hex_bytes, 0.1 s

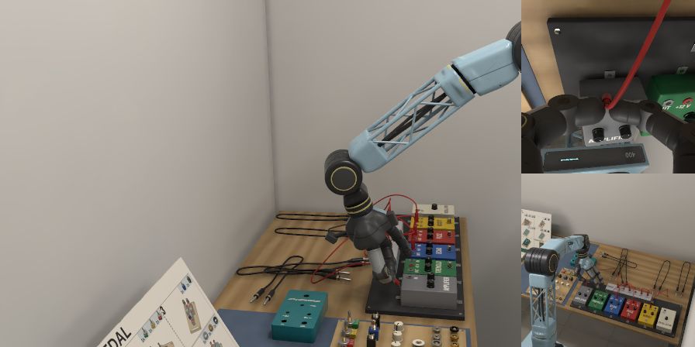R 266 648 1395, 39 92 5, 25 -16 95, 3, tips 0 -15 158, 30 95 177, 0 11 160, -30 94 176. Base. Camera 722, -1 27 96, 100 5 0

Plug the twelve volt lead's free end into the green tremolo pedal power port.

8078047EA7F481A7BCFFF80080080080080D7F98007EE7F38008147F9800800800
